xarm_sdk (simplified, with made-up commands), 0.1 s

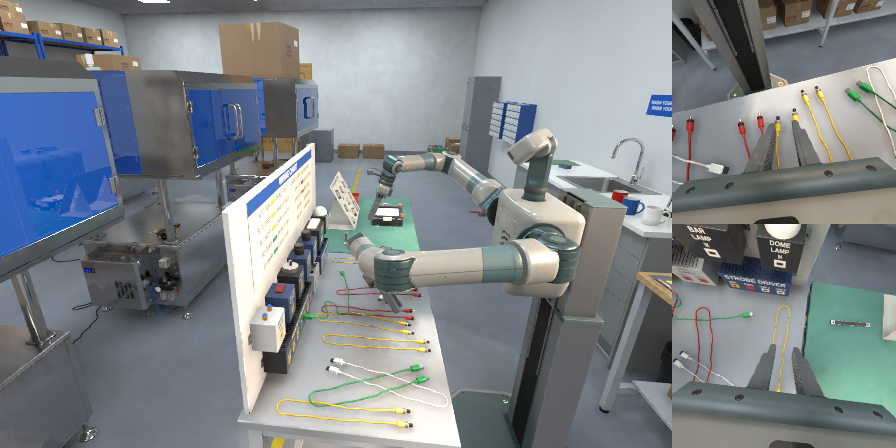R 573 -446 1056, 34 0 -94, -1 -100 0, 30. L 461 60 899, -55 18 -81, 18 98 9, 30. Base. Camera 544 1177 1623, 11 -93 -35, -99 -12 0
right.set_servo_cartesian([572.7, -446.3, 1056.5, 180.0, -19.8, -0.6])
right.set_gripper_position(198)
left.set_servo_cartesian([460.7, 59.6, 899.1, 173.5, -35.0, 173.5])
left.set_gripper_position(199)
base.move(0.0, 0.0, 0.0)

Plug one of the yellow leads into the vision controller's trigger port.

right.set_servo_cartesian([572.2, -446.3, 1056.0, 180.1, -19.8, -0.6])
left.set_servo_cartesian([455.9, 47.4, 891.8, 180.0, -37.9, 162.6])
base.move(0.1, 0.0, 0.0)
